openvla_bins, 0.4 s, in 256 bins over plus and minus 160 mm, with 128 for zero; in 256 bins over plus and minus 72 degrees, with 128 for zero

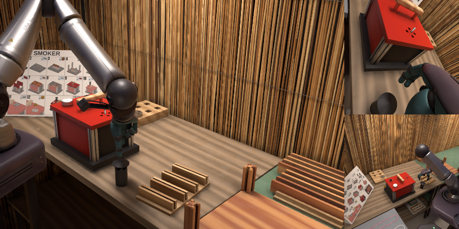R -157 96 1114, -2 92 39, -11 -39 92, 66, tips 15 6 124, 23 87 125, 6 87 125, -10 40 65, -21 39 59. Base. Camera 654, 2 -92 -39

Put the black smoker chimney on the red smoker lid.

128 131 129 128 128 128 175 128 128 128 128 128 128 128 128 128 128 128 128 128 128 128 128 128 128
